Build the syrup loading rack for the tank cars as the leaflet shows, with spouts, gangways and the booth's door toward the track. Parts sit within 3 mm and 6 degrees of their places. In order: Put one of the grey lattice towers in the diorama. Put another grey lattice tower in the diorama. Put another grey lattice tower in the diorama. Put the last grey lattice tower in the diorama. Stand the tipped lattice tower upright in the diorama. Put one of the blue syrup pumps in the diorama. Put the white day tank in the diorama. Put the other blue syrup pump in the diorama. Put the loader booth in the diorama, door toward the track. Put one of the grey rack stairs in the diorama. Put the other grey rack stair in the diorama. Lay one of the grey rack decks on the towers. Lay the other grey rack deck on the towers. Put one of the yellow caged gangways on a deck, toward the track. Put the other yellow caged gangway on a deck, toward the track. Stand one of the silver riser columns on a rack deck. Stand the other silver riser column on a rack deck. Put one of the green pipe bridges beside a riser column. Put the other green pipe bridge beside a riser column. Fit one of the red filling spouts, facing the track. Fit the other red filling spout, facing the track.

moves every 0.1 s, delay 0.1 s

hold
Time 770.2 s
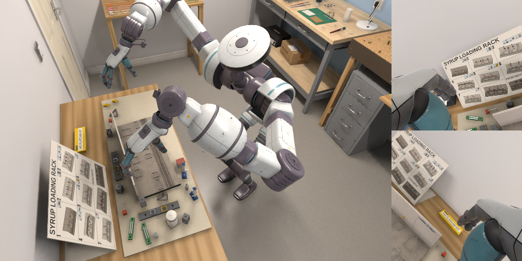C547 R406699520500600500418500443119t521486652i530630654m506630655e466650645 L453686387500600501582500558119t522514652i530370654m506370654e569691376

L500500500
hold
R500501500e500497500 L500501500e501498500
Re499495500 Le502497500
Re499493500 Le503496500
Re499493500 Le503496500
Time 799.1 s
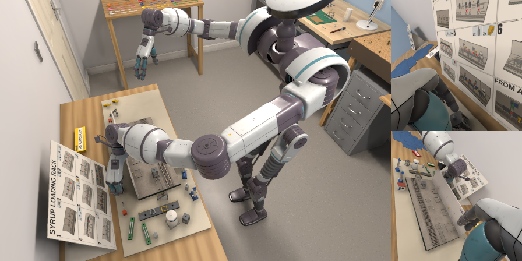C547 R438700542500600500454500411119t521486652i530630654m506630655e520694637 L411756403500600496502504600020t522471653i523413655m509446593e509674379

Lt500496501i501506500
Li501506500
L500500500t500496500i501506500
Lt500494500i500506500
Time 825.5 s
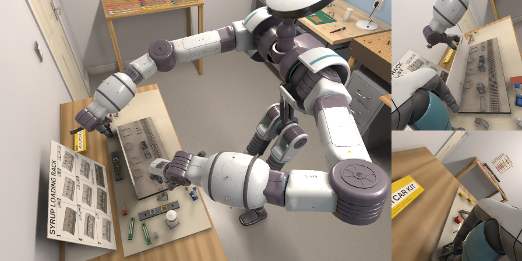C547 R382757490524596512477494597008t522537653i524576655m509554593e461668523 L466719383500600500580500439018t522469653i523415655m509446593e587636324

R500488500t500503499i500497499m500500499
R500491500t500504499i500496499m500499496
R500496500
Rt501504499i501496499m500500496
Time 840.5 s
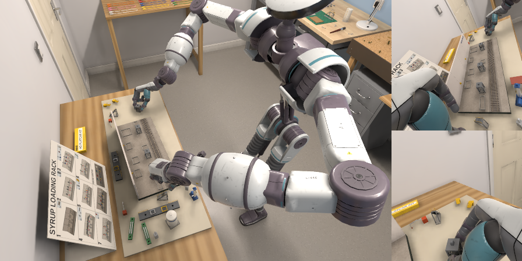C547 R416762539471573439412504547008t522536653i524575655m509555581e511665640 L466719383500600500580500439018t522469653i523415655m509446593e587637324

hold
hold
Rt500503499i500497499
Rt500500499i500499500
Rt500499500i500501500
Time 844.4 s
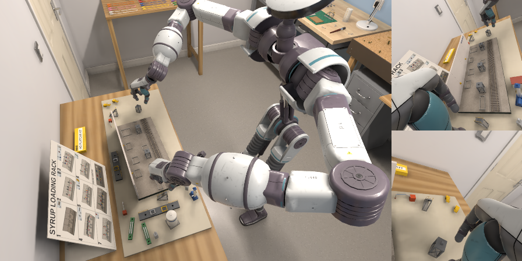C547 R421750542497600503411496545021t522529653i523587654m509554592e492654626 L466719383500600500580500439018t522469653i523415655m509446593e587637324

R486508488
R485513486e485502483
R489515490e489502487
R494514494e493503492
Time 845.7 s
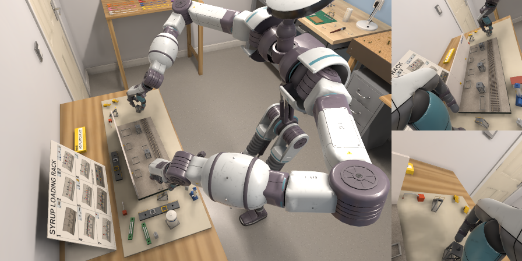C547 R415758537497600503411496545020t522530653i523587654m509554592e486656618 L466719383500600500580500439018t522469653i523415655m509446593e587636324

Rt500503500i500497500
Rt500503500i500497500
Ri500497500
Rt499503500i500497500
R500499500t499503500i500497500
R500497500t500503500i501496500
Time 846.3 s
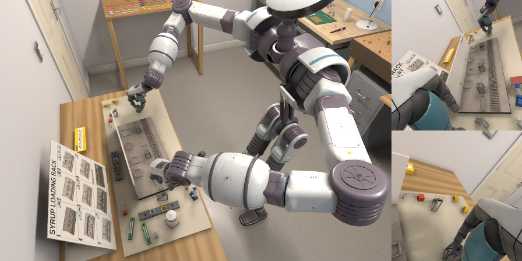C547 R416758537497600503411496545012t522535653i523581654m509554592e486656619 L466719383500600500580500439018t522469653i523415655m509446593e587636324

R500494500t500503500
R500490500t500503500i500496500
R500487500t500504500
R500490500t500501500i500499500
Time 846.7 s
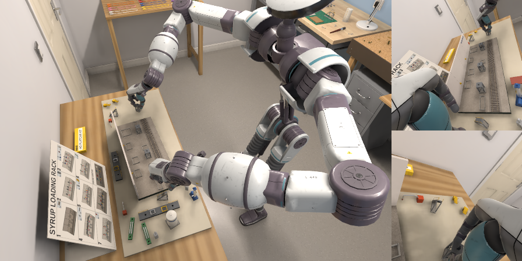C547 R416756537497600503411496545007t521539653i524578655m509554592e487656619 L466719383500600500580500439018t522469653i523415655m509446593e587636324

Rt501504499i501496499m500500498
Rm500499496
Rt501506498i501494498
Rt500506499m500500496
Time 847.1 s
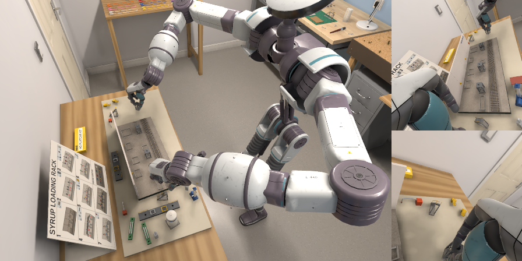C547 R416753537497600503411496545006t522539653i524577655m509554590e487655620 L467719383500600500580500439018t522469653i523415655m509446593e587636324

R501494498499499500500m500500496
R502484493499497501500m500500496
R505477483499494502500m500500496e499490500
R509478470499490502500e495491494
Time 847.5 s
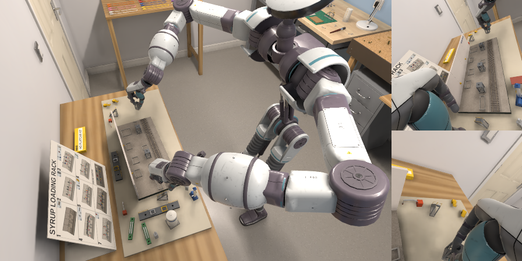C547 R416751536497600502410496544005t521540653i524576654m509554585e488654620 L466719383500600500580500439018t522469653i523415655m509446593e587636324

R513482457498486503500m500501497e491494489
R515485448498483504500e489497486
R517489443497481504500e487499483
R517489441496481504500e486499481
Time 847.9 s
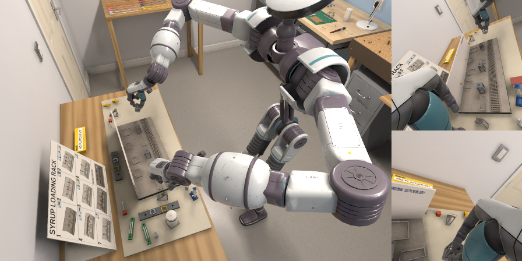C547 R420743520492600499404493527005t521540653i524576654m509555581e485652617 L467719383500600500580500439018t522469653i523415655m509446593e587637324

R517490440495481504500e486499479
R518493440495480504500e486501479
R517494442495480504500e487502479
R516497446495482503500e487504478
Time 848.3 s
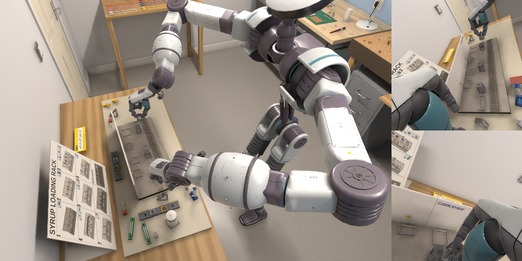C547 R426739496488599491401488501005t521540653i524576654m509555581e478651608 L466719383500600500580500439018t522469653i523415655m509446593e587636324

R514501450495484502500e488505479
R512506455495485502500e489507480
R510514464496488502500
R507522475497491501500
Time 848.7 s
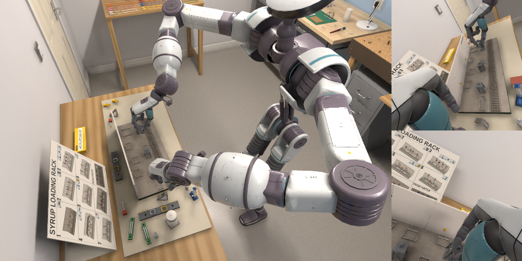C547 R431739475487598483404484479005t521540653i524576654m509555581e473653599 L466719383500600500580500439018t522469653i523415655m509446593e587636324

R504526486498495500500
R502527494e498516494
R500521499499499500500e499511497
R500510500
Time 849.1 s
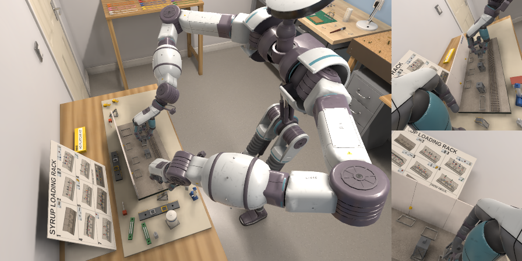C547 R433749467488597480406483471005t521540653i524576654m509555581e470659594 L466719383500600500580500439018t522469653i523415655m509446593e587637324

R500503500
hold
hold
R499502500499501500500
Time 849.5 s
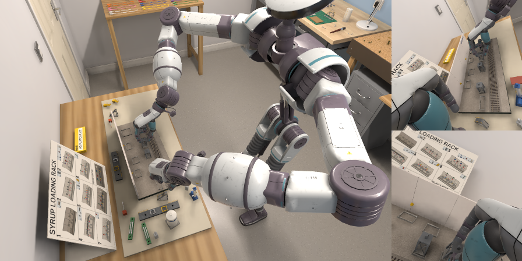C547 R433751467488597479406482471005t521540653i524576654m509555581e470661594 L466719383500600500580500439018t522469653i523415655m509446593e587637324

R499503500499502501500
R499505500
R500505499
R500505500
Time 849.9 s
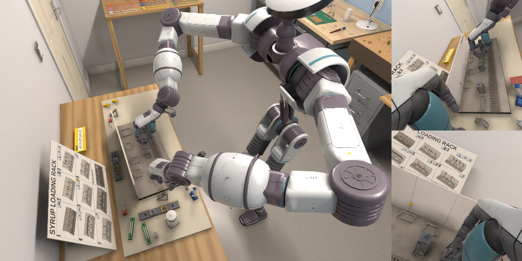C547 R433752467487597479406481473005t521540653i524576654m509555581e470662594 L466719383500600500580500439018t522469653i523415655m509446593e587637324

R500504500
R499502502
R499501503
R501500504
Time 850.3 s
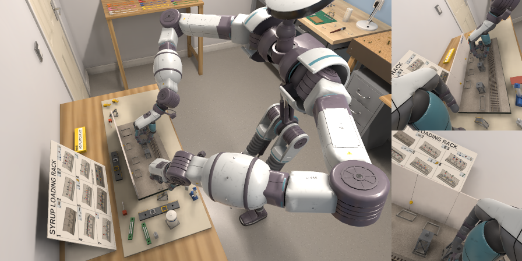C547 R433754467487597479406481473005t521540653i524576654m509555581e470663594 L466719383500600500580500439018t522469653i523415655m509446593e587637324

R502500502501500499500
R501500498506500497500
R498501494512500495500e488481474
R496501490516500494500e484477464
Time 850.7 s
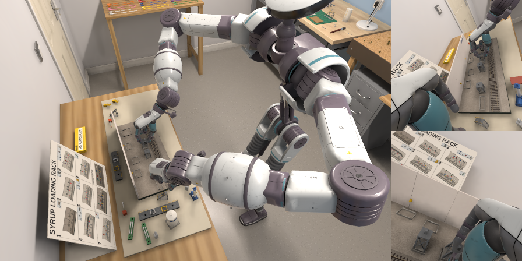C547 R433754469488598481405483472005t521540653i524577654m509555581e470662593 L467719383500600500580500439018t522469653i523415655m509446593e587637324

R496501490515500494500e485478463
R499501493510500496500e490487475
R499499498
hold
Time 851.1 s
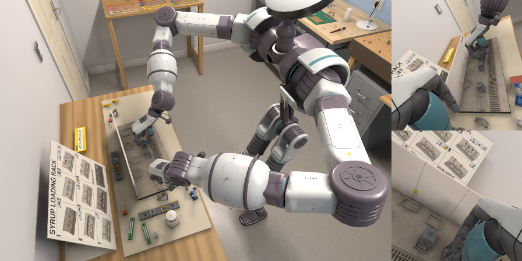C547 R432755466496600499405496470005t521540653i524577654m509555581e465655581 L466719383500600500580500439018t522469653i523415655m509446593e587637324

hold
hold
Rt501503499i500498499 L507506501498503503500t500497500i500503500
R500501499t499500500i500499500 L514512502495505506500i500505499
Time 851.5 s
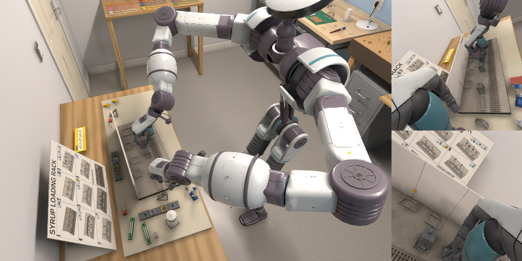C547 R432754466496600500405496470005t521540653i524577654m509555581e464654580 L467719384500600500580500439018t522469653i523415655m509446593e587637324

Rt500499500i500501500 L522518504492508509500t500492499i501510498m500500497
L527519506490509512500t500499500i500501500m499500500e528509496
Rt500499500i500501500 L532524507490511514500t500498500i500503500e535515496
R500499500t500499500i500501500 L533525507490512516500t500502501i500496501m500500502e540524497
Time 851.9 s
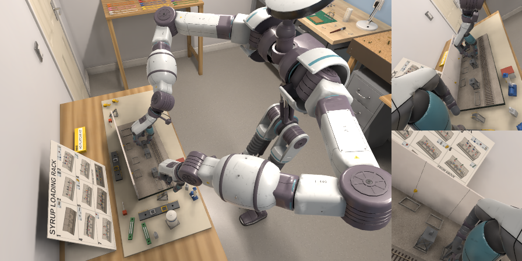C547 R432755466496600500405496470007t521539653i524578654m509555581e464654580 L473725384488599491573503432009t522463653i524422654m509446591e595640322

R500491501t500495500i499505500m500500501 L532525506490512516500i500498500e542526498
R500482505501499500500t501493500i499507500m500501504 L530524505491511515500
R498474514501497500500m500500507 L527520505493509513500
R497471524500494499500m499500507 L523518505495508511500
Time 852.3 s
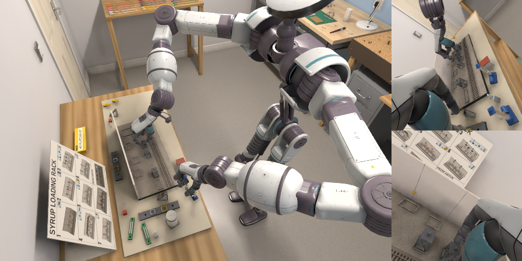C547 R432751467496600500405496470014t521534653i523582654m509555583e465652581 L485734386464592482560507421012t522465654i523419655m509446593e611649321

R496469534500492498500t500499500m500500503e517478542 L514511504497505507500
R494465540500491498500m500500503e522475548
R493465544500490498500i500499500m500500503e527477551
R493466545500490498500e531480552
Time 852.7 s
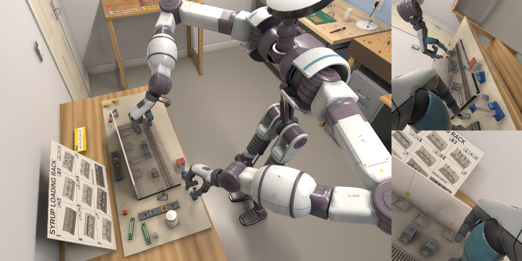C547 R431739479497600500408497461018t521531653i523585655m509555589e472644597 L491739387453586480553510416012t522465654i523419655m509446593e619653321

R494468543500490498500m500500502e532484547 L500500500
R495470541501490499500m500500502e531487542
R495474537501491499500e529491537
R495480533500492498500e525494529
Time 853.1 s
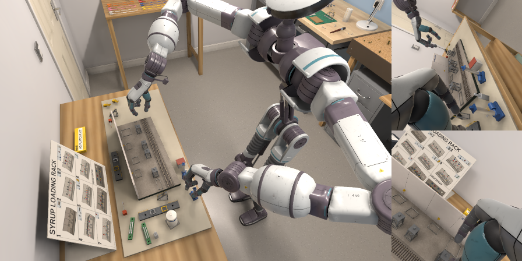C547 R429726496499600500415499448018t521531653i523585655m509554592e485637616 L491739387453586480553510416012t522465654i523419655m509446593e619652321

R495487528500494498500
R496497523501495499500
R498502513
hold
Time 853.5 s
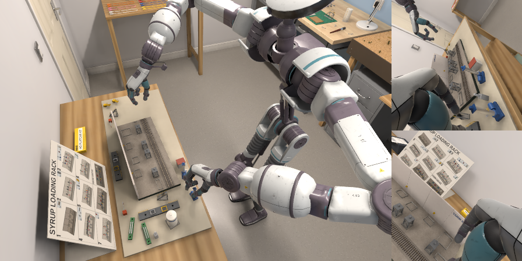C547 R428721508500600500420500440018t521531653i523585655m509555593e494636626 L491739387454586480553510416012t522465654i523419655m509446593e619652321

hold
R500500500
hold
L503504504
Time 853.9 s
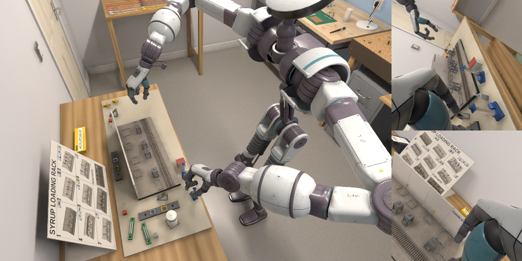C547 R428721509500600500420500440018t521531653i523585655m509555593e494637626 L491739387454586480553510416012t522465654i523419655m509446593e619652321

L507511512500499501500
L510518516500498501500
L509520515
L506519509
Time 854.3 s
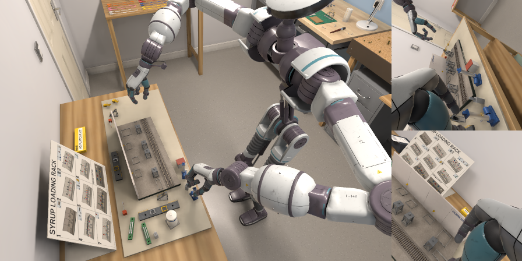C547 R428721509500600500420500440018t521531653i523585655m509555593e494637626 L493743391453586480554510417012t522465654i523419655m509446593e618654321

L502517504
L501513501
hold
hold
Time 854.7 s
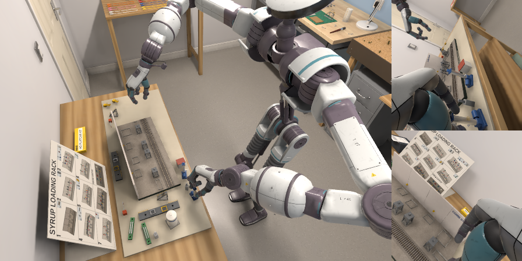C547 R428721509500600500420500440018t521531653i523585655m509555593e494637626 L495750393453586479555510417012t522465654i523419655m509446593e616657321

hold
hold
Lt500497499i500501500
Lt500493499i500504500
L499500500t500494500
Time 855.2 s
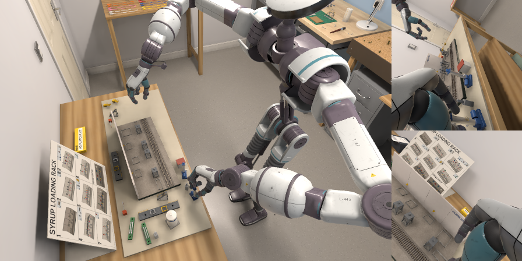C547 R428721509500600500420500440018t521531653i523585655m509555593e494637626 L495750393453586480555510417011t522464653i523420655m509446593e616657321

Li500504500
Lt500497500i501504500
Lt500496500i501504500
Lt499495500i500504500
